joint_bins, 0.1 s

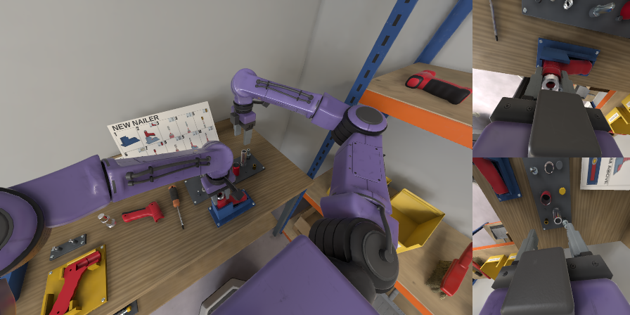R joints 117 62 73 92 -38 -118 -18, 523 -354 216, 0 0 -100, 100 -5 0, 60. L joints 121 -16 65 81 -31 -78 101, 385 -161 120, 2 1 -100, -6 -100 -1, 36. Torso joints 704. Base. Head -34 46. Camera 117 -46 621, 57 -39 -72, -57 -82 0

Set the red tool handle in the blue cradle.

128 127 128 130 128 129 130 153 128 127 128 127 129 127 128 151 128 128 128 128 128 128
